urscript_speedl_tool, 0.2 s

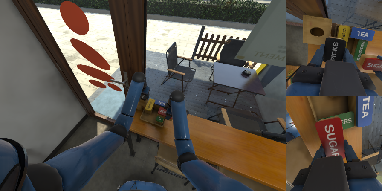R 182 670 436, -1 99 14, 41 -12 91, 54. L 4 612 562, 12 95 27, 91 0 -41, 56. Base. Camera 1741, 0 73 68, 100 0 0

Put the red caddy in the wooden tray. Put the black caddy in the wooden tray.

speedl(in_tool([0.000, 0.000, 0.000, 0.00, 0.00, 0.00]), a=5) # right
rq_move(135) # right
speedl(in_tool([0.000, 0.000, 0.000, 0.00, 0.00, 0.00]), a=5) # left
rq_move(130) # left
set_base([0.038, 0.194, 0.07])
